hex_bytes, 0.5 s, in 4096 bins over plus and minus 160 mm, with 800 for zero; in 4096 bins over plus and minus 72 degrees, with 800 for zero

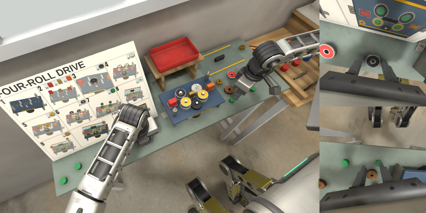R 291 579 352, 0 100 0, -73 0 -68, 36. L -87 606 177, 0 100 0, 91 0 41, 53. Camera 624, -4 89 46, 100 4 0

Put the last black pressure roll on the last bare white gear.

800800800800800800AC07FE808825800800800E21
